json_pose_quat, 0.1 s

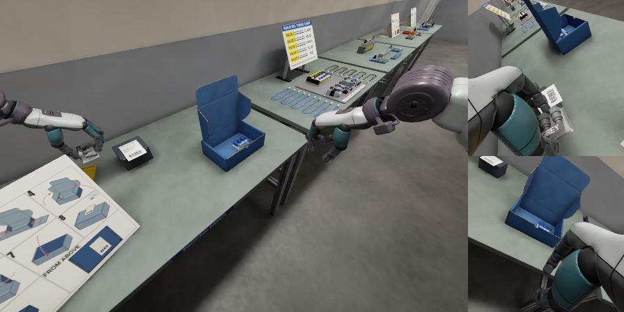R 604 -268 210, -1 0 -100, 80 60 -1, 16, tips 21 33 153, 23 83 155, 9 55 93. L 657 512 171, 0 0 -100, -67 74 0, 46, tips 21 -24 153, 30 -89 155, 6 -90 154. Base. Camera 203 0 584, 72 0 -70, 0 -100 0
{"right": {"position": [0.604, -0.268, 0.210], "rotation": [0.004, -0.445, -0.895, 0.003], "gripper": 0.016, "thumb": [0.021, 0.033, 0.153], "index": [0.023, 0.083, 0.155], "middle": [0.009, 0.055, 0.093]}, "left": {"position": [0.657, 0.512, 0.171], "rotation": [0.001, -0.360, 0.933, 0.002], "gripper": 0.046, "thumb": [0.021, -0.024, 0.153], "index": [0.030, -0.089, 0.155], "middle": [0.006, -0.090, 0.154]}, "base": [0.000, 0.000, 0.000]}

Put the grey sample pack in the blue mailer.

{"right": {"thumb": [0.022, 0.033, 0.153], "middle": [0.009, 0.054, 0.092]}, "left": {"position": [0.664, 0.458, 0.179], "rotation": [0.003, -0.405, 0.914, -0.003], "gripper": 0.031, "thumb": [0.022, -0.032, 0.152], "index": [0.030, -0.084, 0.154], "middle": [0.006, -0.087, 0.154]}}
